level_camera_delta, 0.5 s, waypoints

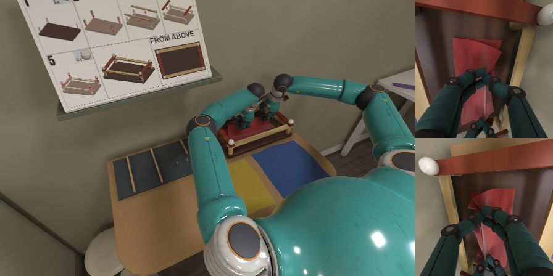R 256 640 811, -12 94 31, 39 33 -86, 0, tips 0 -7 146, 12 4 148, -12 4 148. L 136 643 755, -13 94 31, -38 -34 86, 0, tips 0 6 146, 12 -4 148, -12 -4 147. Base. Camera 719, -2 69 72, 100 3 0

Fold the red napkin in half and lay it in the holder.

R494506514513500506500t500515492i500487493m500487494 L493506515513500506500t500485493i500513494m500512494 B500500500
